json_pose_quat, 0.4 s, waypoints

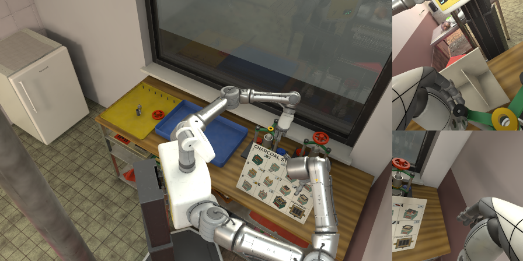R 533 -177 1255, 0 0 -100, 100 0 0, 104, tips 9 -10 133, 25 112 135, 6 113 135, -11 113 131. L 660 291 1036, 2 -1 -100, 65 76 0, 19, tips 16 -36 133, 26 -71 135, 7 -71 135, -11 -46 60. Base. Camera -107 -751 2407, 17 65 -74, 96 -27 -1
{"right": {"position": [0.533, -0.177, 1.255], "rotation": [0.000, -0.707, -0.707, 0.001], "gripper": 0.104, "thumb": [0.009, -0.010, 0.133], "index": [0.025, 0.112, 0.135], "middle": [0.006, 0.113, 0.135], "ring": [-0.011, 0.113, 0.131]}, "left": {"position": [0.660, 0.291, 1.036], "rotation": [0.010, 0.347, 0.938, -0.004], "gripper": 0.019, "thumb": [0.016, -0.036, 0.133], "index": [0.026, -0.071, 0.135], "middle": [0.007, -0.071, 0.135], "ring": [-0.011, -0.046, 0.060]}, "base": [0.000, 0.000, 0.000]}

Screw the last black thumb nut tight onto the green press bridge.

{"right": {"rotation": [0.001, -0.707, -0.707, 0.001], "middle": [0.007, 0.113, 0.135]}, "left": {"position": [0.655, 0.284, 1.036], "rotation": [0.000, 0.351, 0.937, -0.002], "gripper": 0.010, "thumb": [0.016, -0.035, 0.133], "index": [0.026, -0.072, 0.135], "middle": [0.007, -0.072, 0.135], "ring": [-0.011, -0.047, 0.060]}}
